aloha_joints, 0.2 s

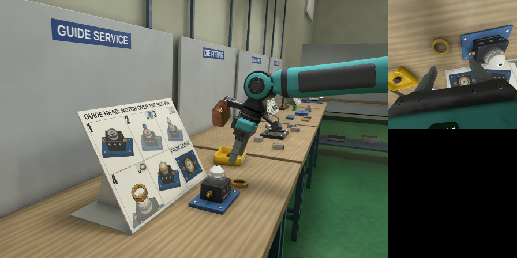R joints -11 -19 117 3 66 -10, 514 100 110, 25 10 -96, -35 94 1, 78. Camera 5 847 368, 67 -72 -20, -73 -68 3
[-0.193, -0.324, 2.036, 0.054, 1.156, -0.175, 0.71]

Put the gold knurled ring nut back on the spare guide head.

[-0.150, -0.249, 2.039, 0.017, 1.260, -0.172, 0.71]
